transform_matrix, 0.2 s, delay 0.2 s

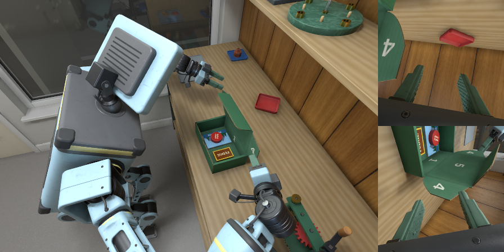R 556 -290 201, 28 83 -48, -20 54 82, 55. L 610 167 177, 81 -35 -47, 40 92 0, 55. Base. Camera 286 -560 816, 14 62 -77, 97 -26 -4
right matrix: -0.939 -0.197 0.281 0.556 0.137 0.536 0.833 -0.290 -0.314 0.821 -0.476 0.201; gripper: 0.055
left matrix: -0.431 0.400 0.809 0.610 0.186 0.917 -0.354 0.167 -0.883 -0.002 -0.469 0.177; gripper: 0.055
base: 0.000 0.000 0.000

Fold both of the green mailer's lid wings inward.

right matrix: -0.640 -0.440 0.630 0.592 -0.037 0.837 0.546 -0.301 -0.768 0.326 -0.552 0.183
left matrix: -0.431 0.399 0.809 0.610 0.186 0.917 -0.353 0.167 -0.883 -0.002 -0.470 0.176
